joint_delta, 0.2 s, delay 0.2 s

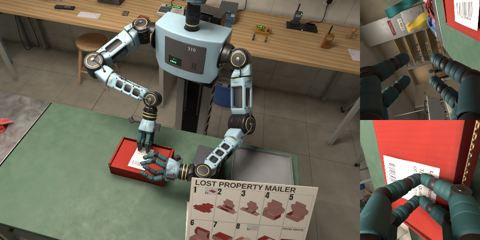R joints 73 28 -98 116 30 -78 -93, 477 -14 908, 62 11 -78, -76 -14 -63, 0, tips 18 -3 130, 19 6 130, -19 4 131, -19 -5 131. L joints 35 25 -30 67 124 -60 -107, 590 62 985, 25 -97 -2, 30 9 -95, 27, tips 18 22 131, 19 -22 131, -19 -22 131, -19 22 131. Torso joints 719. Base. Camera 1076 388 1882, -63 -25 -74, -42 91 5

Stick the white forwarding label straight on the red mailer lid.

R516485533448632503432500t500524485i500466475m500466473r500535473 L422595530648528522544501t500500500i500501499m500500500r500500500 T499 B500500500
